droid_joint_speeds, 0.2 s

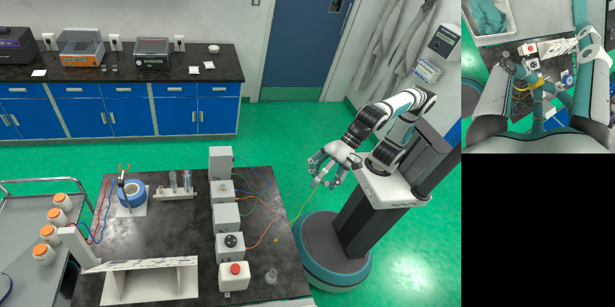R joints -30 10 74 -2 58 94, 627 326 655, 54 28 -79, 46 -89 0, 10, tips 0 -13 132, 89 -29 145, 8 10 132, -8 10 132, -89 -29 145. Torso joints 727. Base. Camera 1031 849 1330, -14 -69 -71, -99 12 8

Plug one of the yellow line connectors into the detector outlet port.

[0.06, -0.03, 0.13, 0.00, 0.06, 0.03, 1.00, -0.005, 0.004, -0.003, 0.000, 0.000, 0.000, 0.000, 0.000, 0.000, -0.001, -0.001, 0.009, 0.000, 0.000, 0.000, 0.000, 0.000, 0.000, 0.00]
